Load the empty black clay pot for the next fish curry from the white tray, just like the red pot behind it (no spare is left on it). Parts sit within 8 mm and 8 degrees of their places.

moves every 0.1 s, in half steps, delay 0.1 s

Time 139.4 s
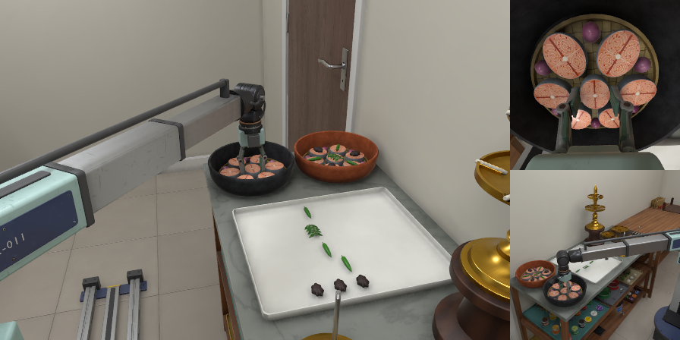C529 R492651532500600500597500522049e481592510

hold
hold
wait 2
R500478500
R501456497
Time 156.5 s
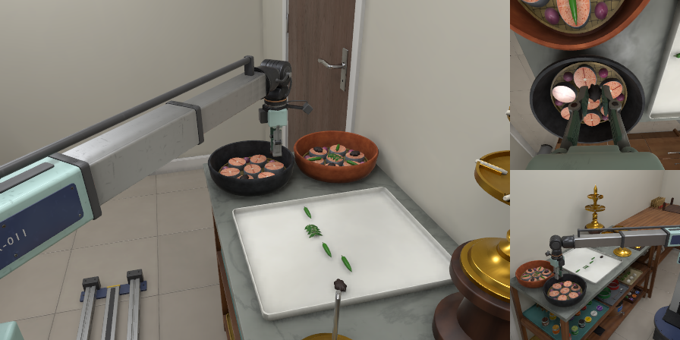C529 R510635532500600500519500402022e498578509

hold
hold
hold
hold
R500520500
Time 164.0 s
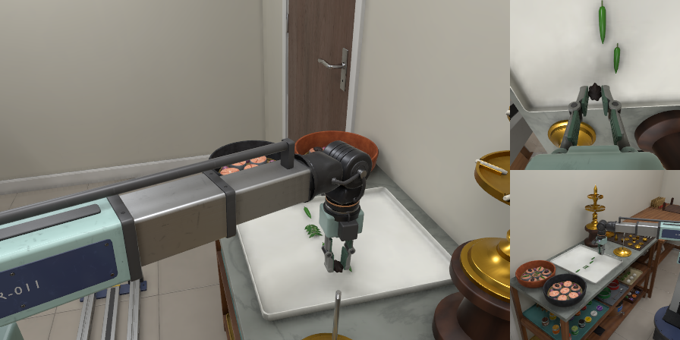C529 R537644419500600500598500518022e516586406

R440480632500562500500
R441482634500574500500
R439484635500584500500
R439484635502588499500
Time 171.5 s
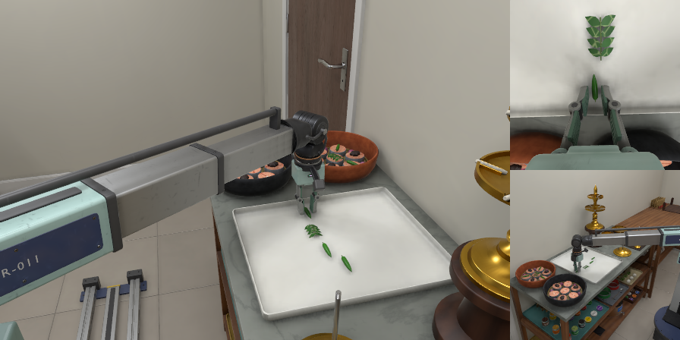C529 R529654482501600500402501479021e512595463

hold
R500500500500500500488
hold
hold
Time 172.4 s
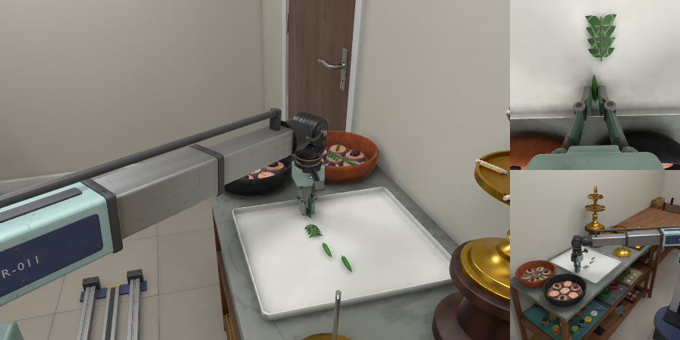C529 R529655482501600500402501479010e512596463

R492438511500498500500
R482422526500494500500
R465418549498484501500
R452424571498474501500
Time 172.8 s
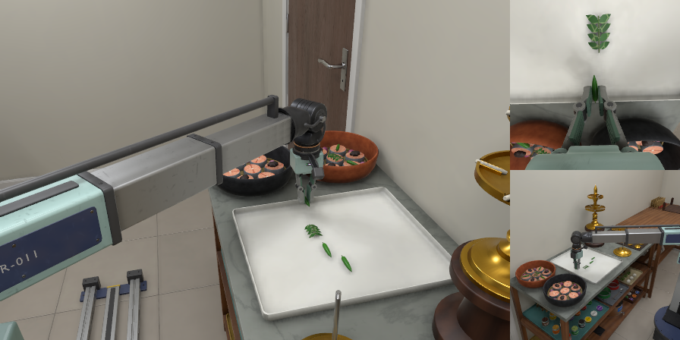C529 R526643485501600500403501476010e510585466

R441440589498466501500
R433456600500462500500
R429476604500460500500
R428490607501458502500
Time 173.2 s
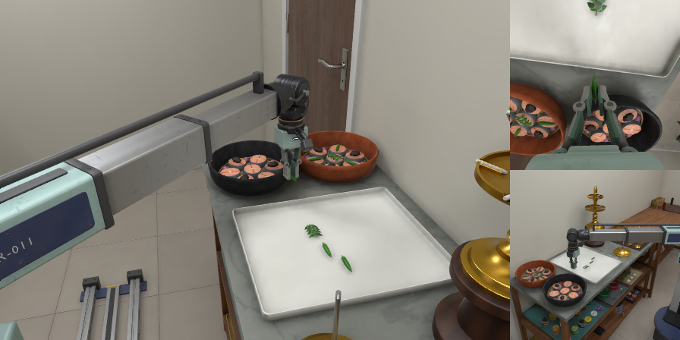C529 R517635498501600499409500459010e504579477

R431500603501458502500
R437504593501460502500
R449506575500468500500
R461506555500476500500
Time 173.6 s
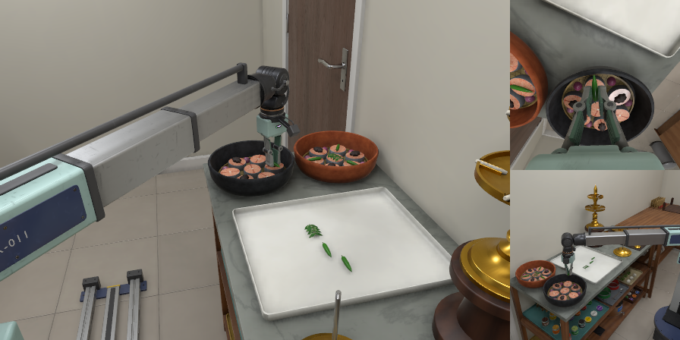C529 R506635515500600500421500439010e494578492

R479504532500486500500
hold
R497500504
hold
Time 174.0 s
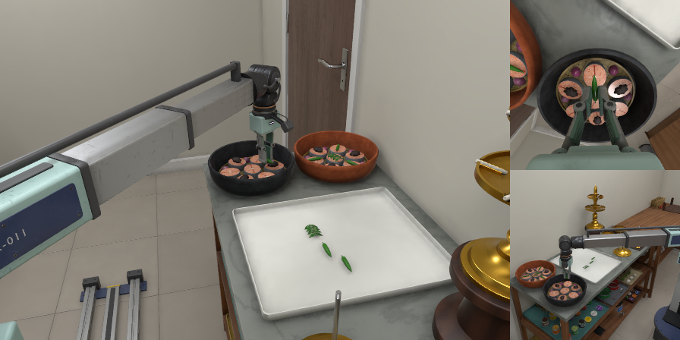C529 R502635521500600499426500432010e490579499

hold
R502520499
R502538499
R499554498
R500554500
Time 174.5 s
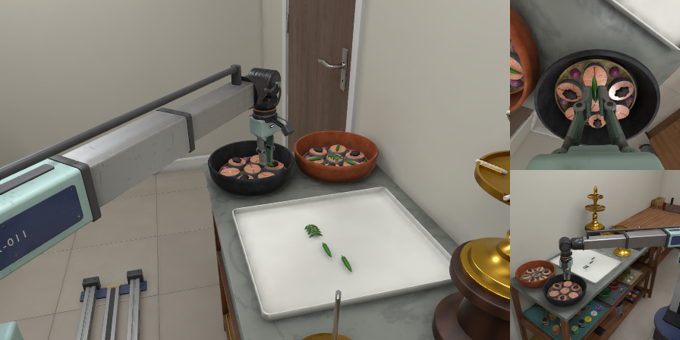C529 R503639520500600500426500432010e490581499

R499544498
R500534500
R500524500
R500514500
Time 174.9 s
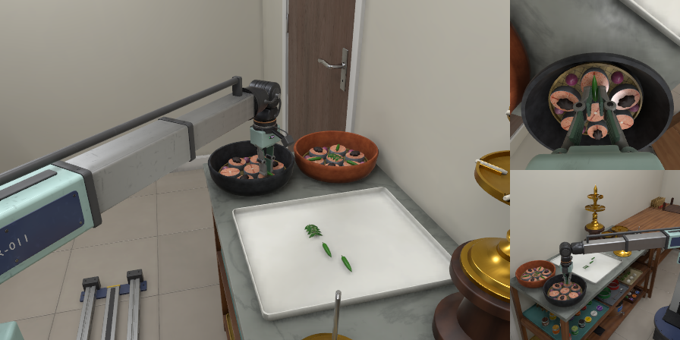C529 R502647520500600500426500433010e490589499

R500508500
R500504500500500500507
hold
hold
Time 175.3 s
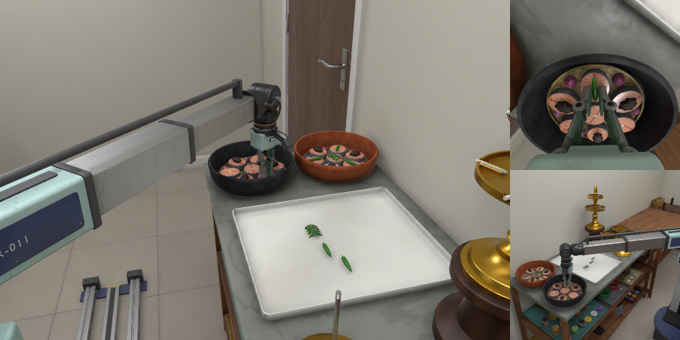C529 R502648520500600500426500433017e490590499

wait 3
R500480500
R501460497
R505438488
R512430471
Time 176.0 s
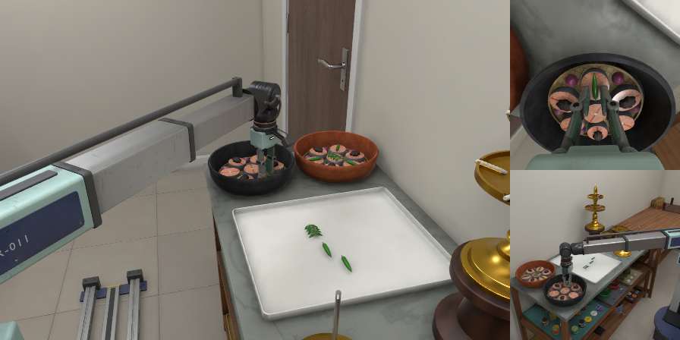C529 R502645520500600500426500433017e490587499

R526440443500504500500
R538454414500510500504
R548478390500518500500
R553494378500522500500
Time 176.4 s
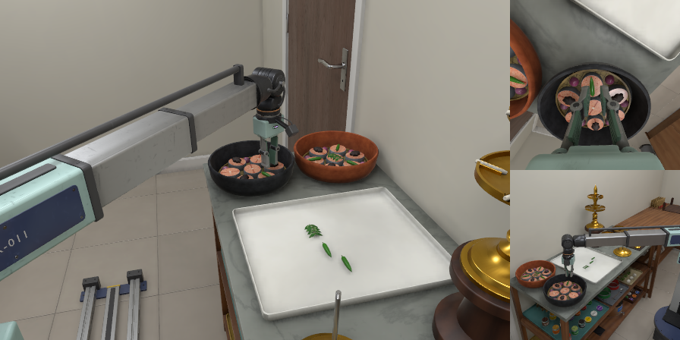C529 R506635513500600500425500434017e493578492

R553506374500526500500
R554514373500528500500
R555520375500528500500
R555524375500528500500
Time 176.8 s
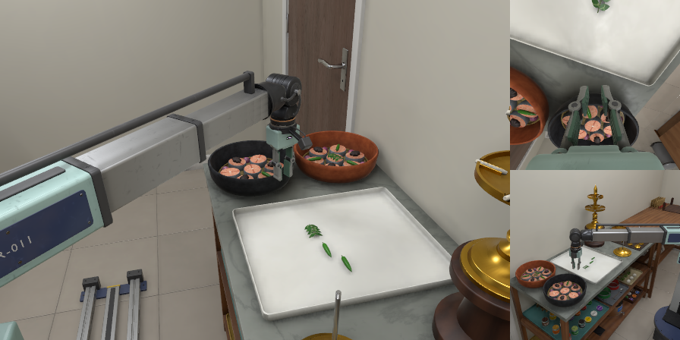C529 R516635490500600500415500447021e502579467

R553526376500528500500
R553528376499528498500
R553528376499528498500
R553528376499528498500
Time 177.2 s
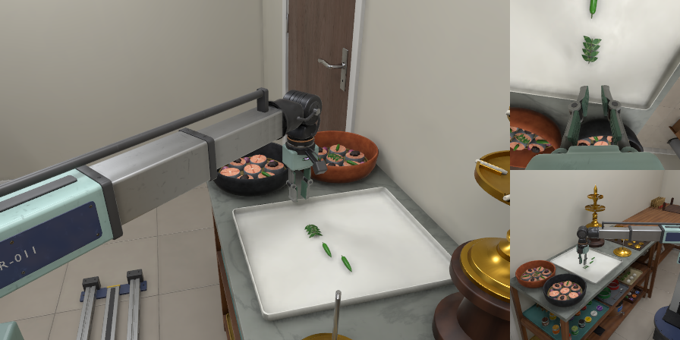C529 R525640469500600500408500461021e509583448

R552526381500526500500
R548524390500524500500
R538520411500518500500
R527514436498512501500
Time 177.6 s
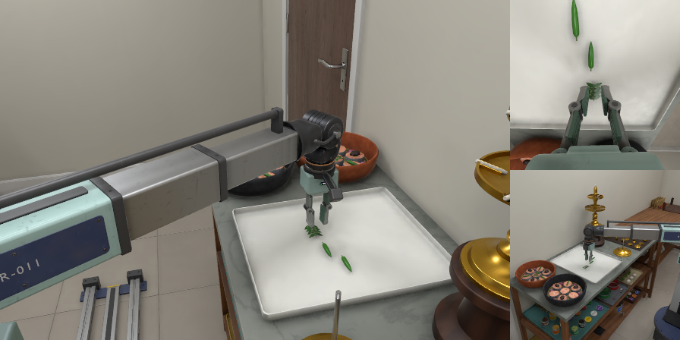C529 R532644452500600500404500474021e514586435

R515508465
hold
R502500495499502498500
hold
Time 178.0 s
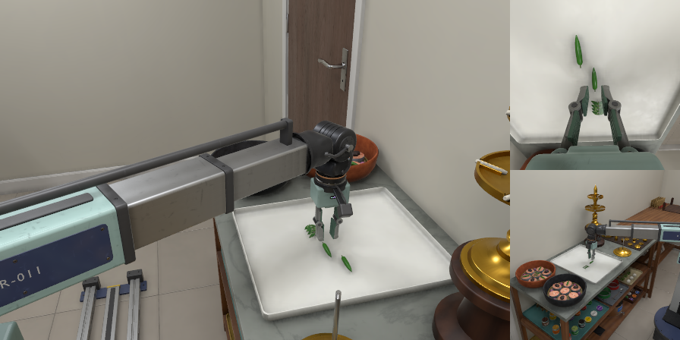C529 R536646443500600500402500479021e517587428

hold
R501500502500500500500
hold
hold
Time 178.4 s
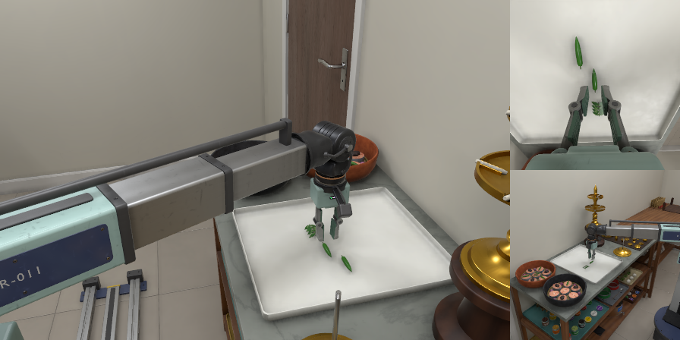C529 R536645443500600500402500480021e516587428

hold
R501500502
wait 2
R500522500500498500500
R500542500
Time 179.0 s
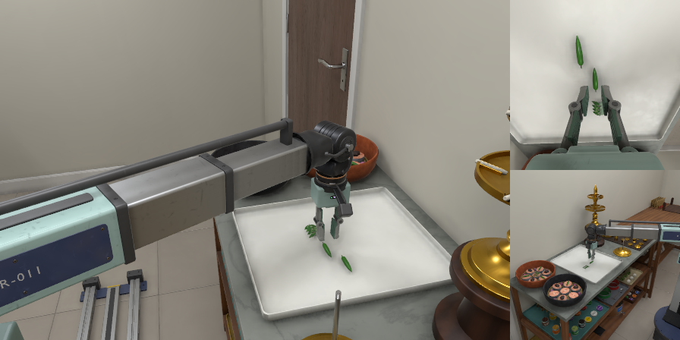C529 R536646444500600500402500479021e517588428

R500552500
R500546500
R500532500
R500520500
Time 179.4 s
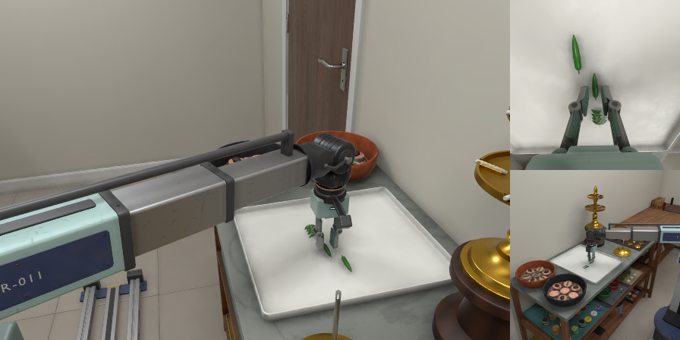C529 R536653444500600500402500479021e517593428

hold
hold
hold
R500500500500500500488
hold
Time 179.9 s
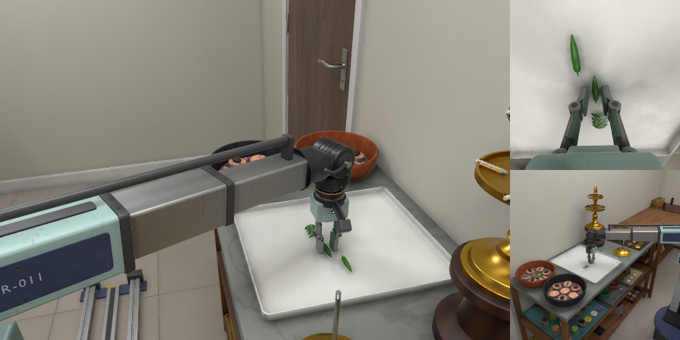C529 R536655444500600500402500479021e517596428

hold
hold
hold
hold
hold
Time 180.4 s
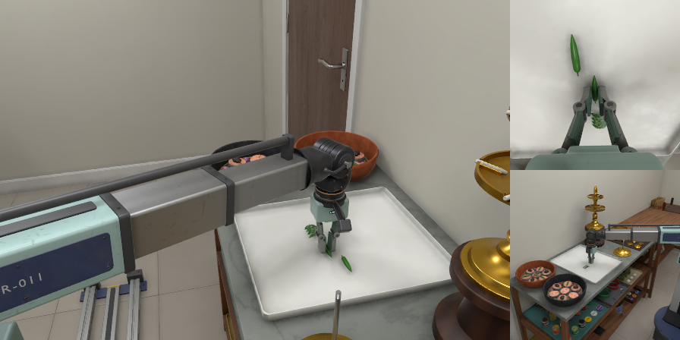C529 R536655444500600500402500479010e517596428

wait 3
R499500498
hold
hold
R500482500
R497462504500498500500
R493440517500496500500
R485430535500490500500
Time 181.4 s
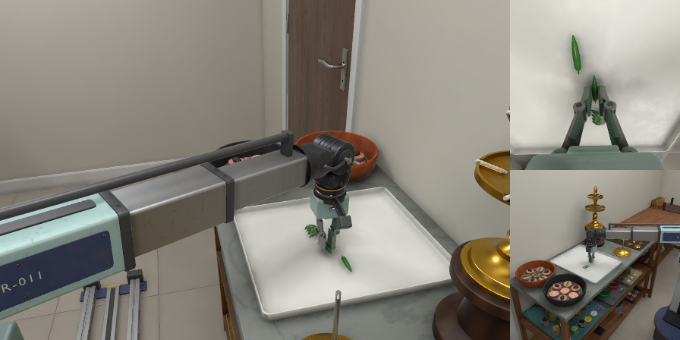C529 R536651444500600500402500478010e517594428

R473436569500476500500
R464448597500460500500
R456462617500436500500
R453472628500418500500
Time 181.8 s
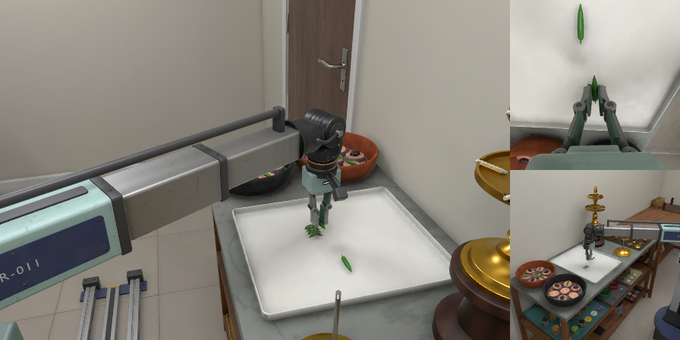C529 R531641455500600500407500464010e514584436

R449476630500404500500
R450476631500396500500
R449476630500392500500
R451478629501392502500
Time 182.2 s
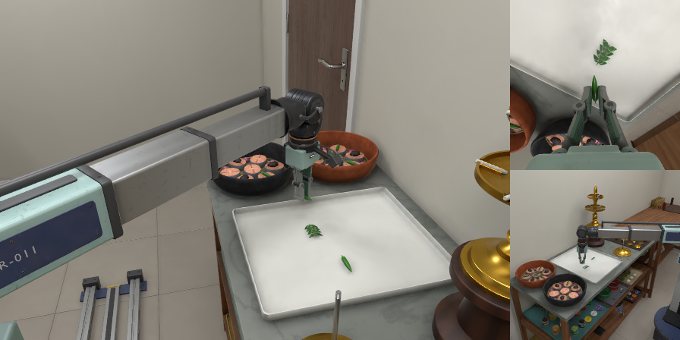C529 R522636479501600500445500416010e506579460

R449484630501392502500
R450488631500390500500
R450492631500390500500
R450496631500390500500
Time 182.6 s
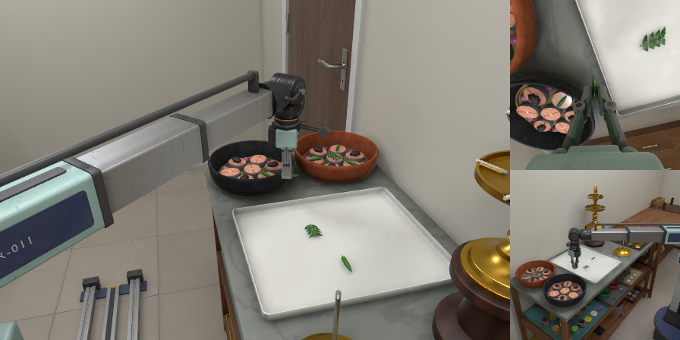C529 R515634498500600500497500400010e501578475

R450500631500390500500
R449504632500390500500
R450506631500392500500
R450506631500394500500
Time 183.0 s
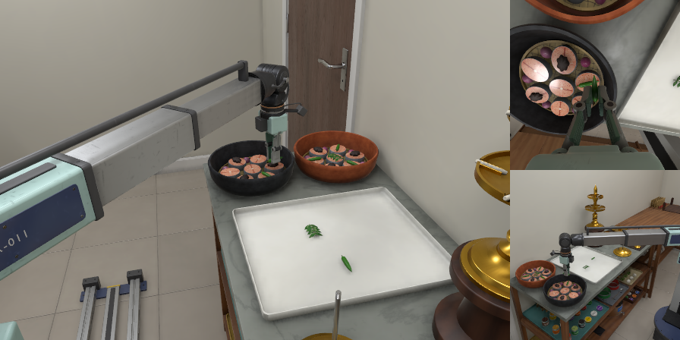C529 R507634520501600500557499418010e495577496

R452506626500406500500
R455504615500418500500
R463504592501440502500
R473502569501460502500
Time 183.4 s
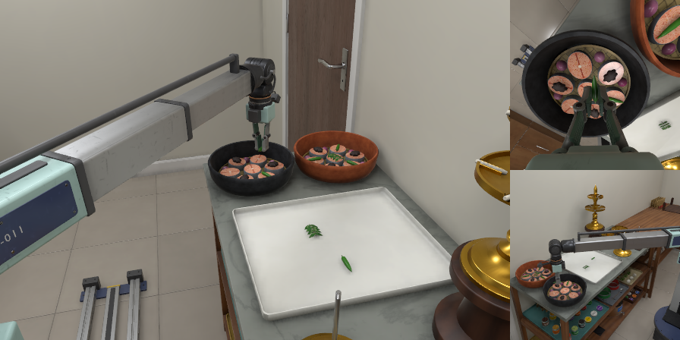C529 R499635540501600500591499457010e488578516

R485502540501478502500
hold
hold
hold
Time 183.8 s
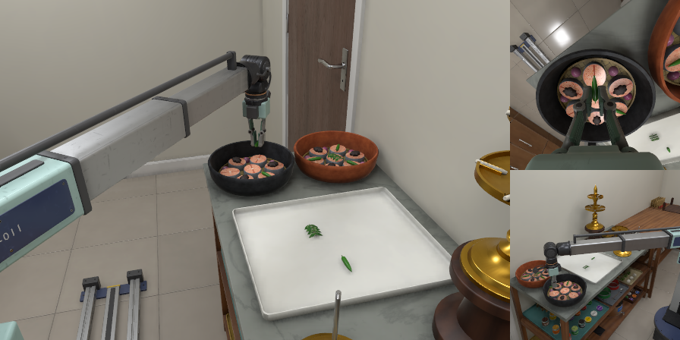C529 R496635547500600500595500470010e486579525

hold
R498520501
R498538501
R498554501
R500554500
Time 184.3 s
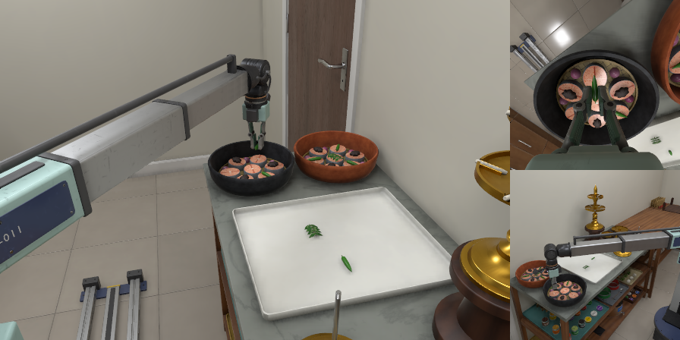C529 R496639547500600500595500470010e485581525

R500544500
R500534500
R500524500
R499516498
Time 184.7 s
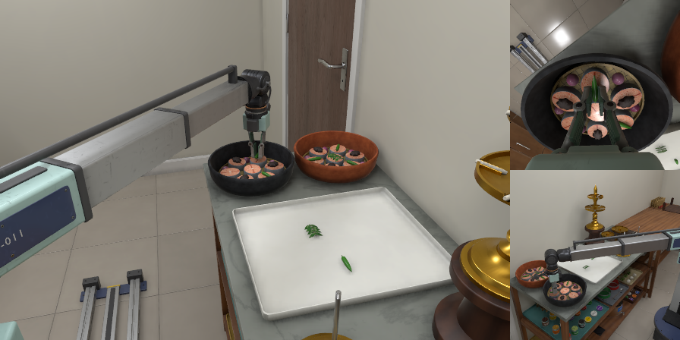C529 R496646547500600500595500470010e485588525

hold
R500502500500500500506
hold
hold
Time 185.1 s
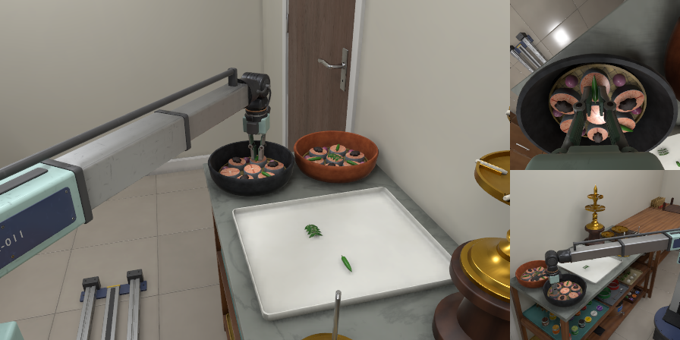C529 R496648547500600500595500470010e485590525

R500500500
hold
hold
R500480500
R501458497
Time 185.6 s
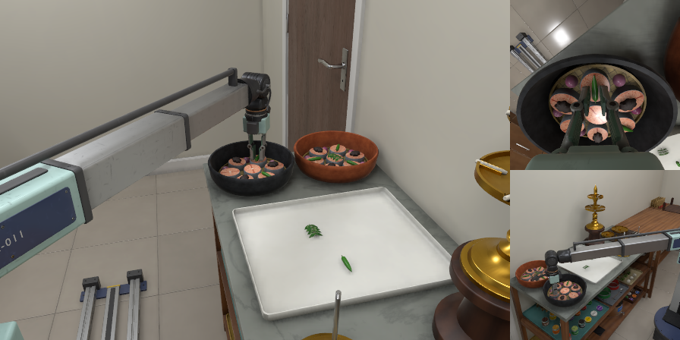C529 R496648547500600500595500470017e485590525

R506436486
R513428466
R528440435500496500500
R541456403500494500505
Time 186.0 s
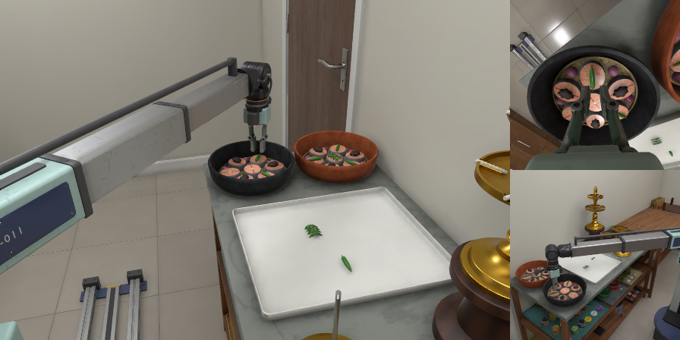C529 R497638544500600500595500470017e486582523

R549478380500490500500
R553492371500486500500
R556498368500484500500
R556500368499482498500
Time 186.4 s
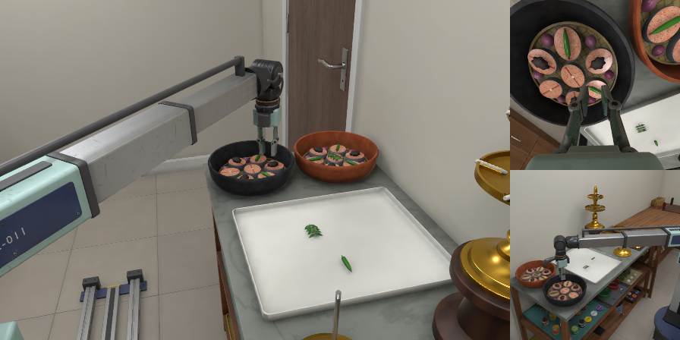C529 R505634525500600500597500476022e492577506

R556500368499480498500
R556502368499480498500
R556506368500480500500
R558512367498480501500
